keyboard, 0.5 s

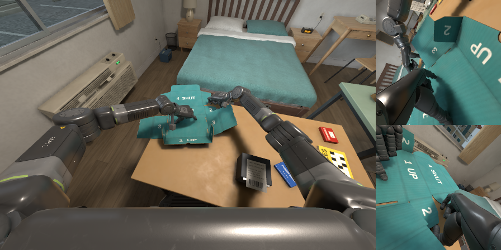R 173 612 573, -8 99 7, -68 -10 73, 27, tips 14 18 106, 16 76 108, 6 43 74, -10 40 66, -22 39 59. L -9 598 451, -4 97 25, -98 1 -21, 74, tips 15 14 122, 15 -106 123, 7 -43 74, -10 -40 66, -22 -39 59. Base. Head 0 54. Camera 1410, 0 82 57, 100 0 0

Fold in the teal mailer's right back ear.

R> a5 r9 s1 i4 q5 j4 thumb 2 0 0 L> w1 x15 thumb 0 -3 1 index -1 4 1
